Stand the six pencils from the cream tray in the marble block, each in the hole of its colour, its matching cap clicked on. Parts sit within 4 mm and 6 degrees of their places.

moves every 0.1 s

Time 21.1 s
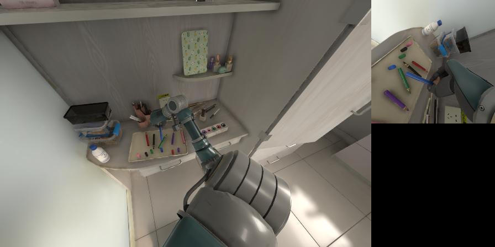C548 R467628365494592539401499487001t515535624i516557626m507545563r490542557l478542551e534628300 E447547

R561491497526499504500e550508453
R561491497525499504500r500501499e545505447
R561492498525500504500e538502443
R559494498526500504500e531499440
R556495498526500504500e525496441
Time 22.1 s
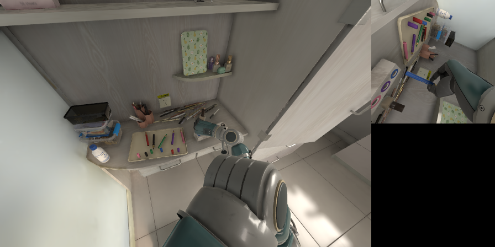C547 R519624367485531594401499485001t516535624i516557626m507545563r490543556l478542551e568623249 E447547

R506509500509500501500e498500490
R501503499505500500500
hold
R498500500501500500500
R498500500
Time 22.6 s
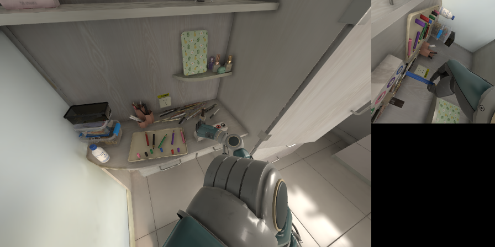C548 R521626367485522596401499485001t516535624i516557626m507545563r490543556l478542551e567623246 E447547

hold
hold
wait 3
R498500500
R497500500t502511496
hold
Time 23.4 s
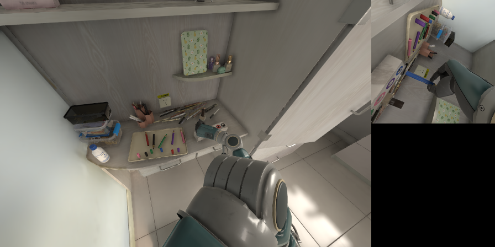C548 R520626367485522596401499485001t516536624i516557626m507545563r490543556l478542551e567623246 E447547

hold
hold
R500500500
R501501500499500500500
R502502500
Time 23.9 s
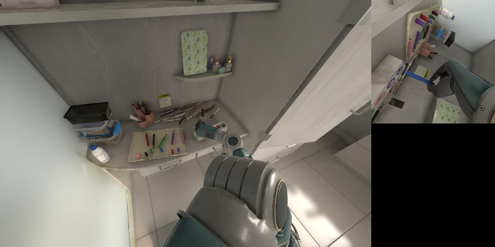C548 R521627367485523596401499485001t516536624i516557626m507545563r490543556l478542551e567623247 E447547

R502504500
R501505500500500501500
R499505500
R499505500
R499505499
